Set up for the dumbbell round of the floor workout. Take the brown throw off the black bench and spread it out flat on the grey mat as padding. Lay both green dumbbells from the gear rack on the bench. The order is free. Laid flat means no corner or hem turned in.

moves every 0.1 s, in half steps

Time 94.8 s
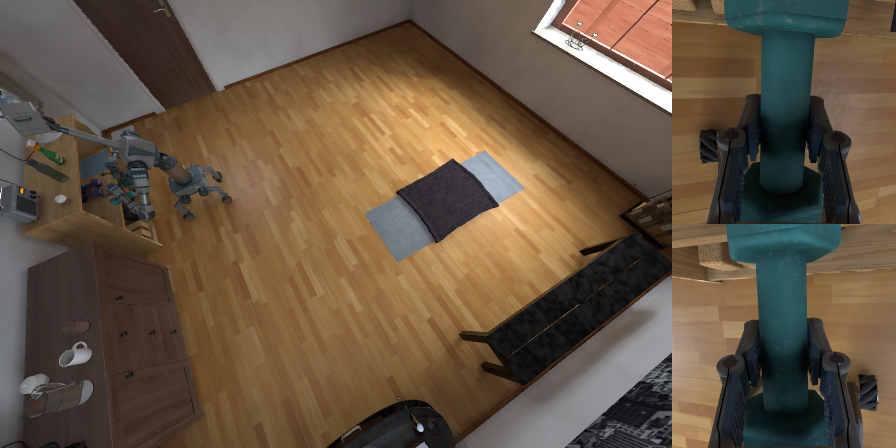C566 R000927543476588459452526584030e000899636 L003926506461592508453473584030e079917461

B496511504
B494516506
B493521508
B492525510
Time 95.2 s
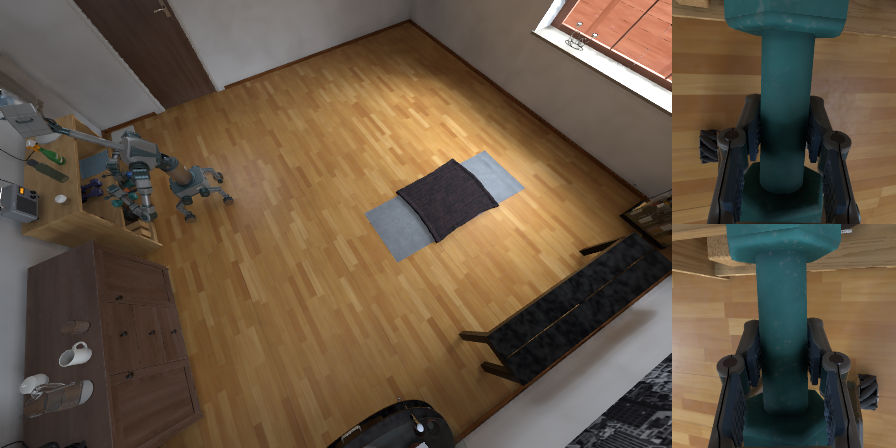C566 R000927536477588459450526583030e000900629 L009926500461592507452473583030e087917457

B490529511
B488533513
B487537515
B486541516
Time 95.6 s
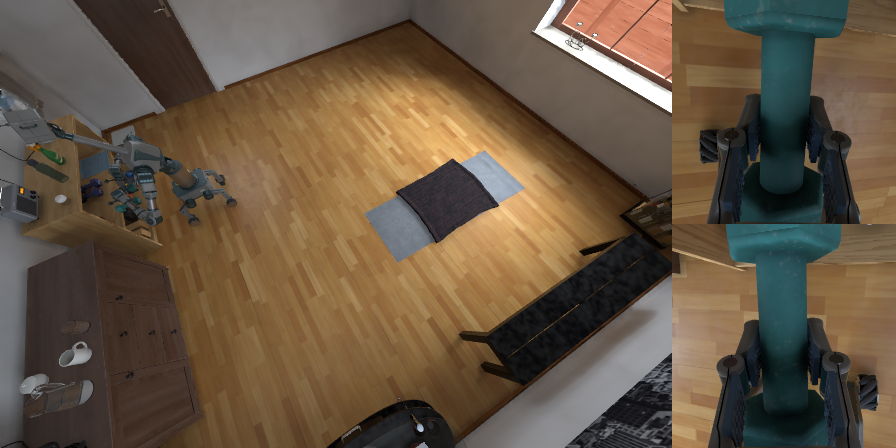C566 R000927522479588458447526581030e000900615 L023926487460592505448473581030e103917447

B484545518
B482549519
B481552521
B480555522
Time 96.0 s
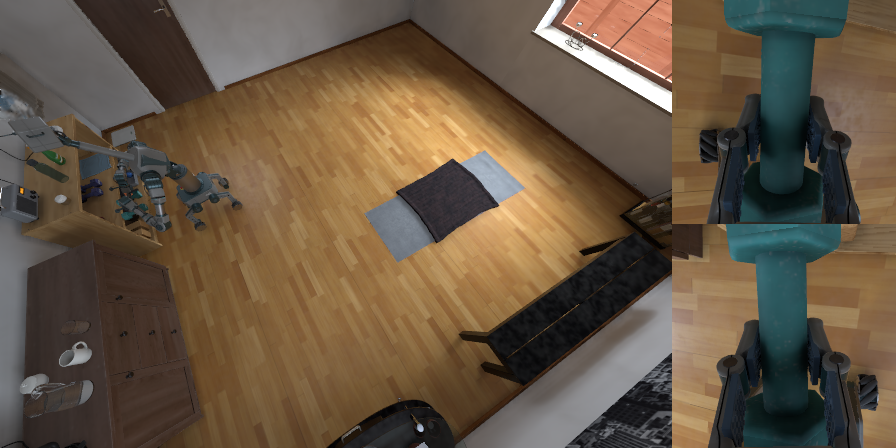C566 R021927503481588457443526578030e000900594 L046926468460592503444473578030e128917433

B479558523
B478561524
B478563525
B477565525
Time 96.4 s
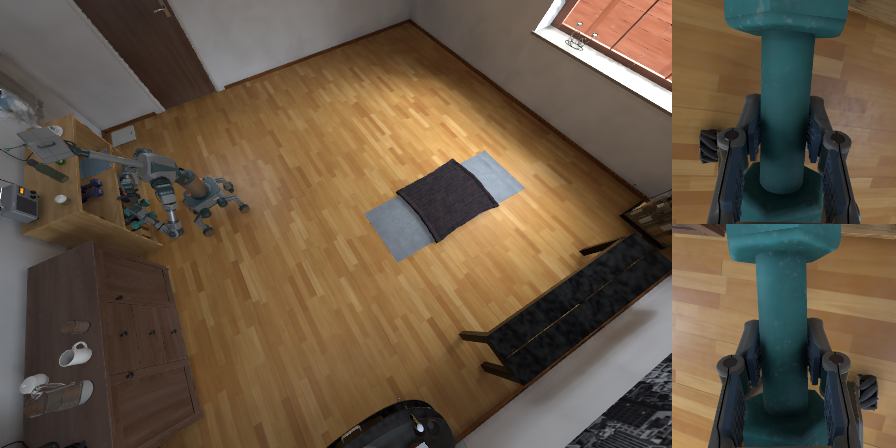C566 R048927480484588456437526573030e017900569 L075926447460592500438473574030e159917418

B476567526
B475569527
B475570528
B474570528
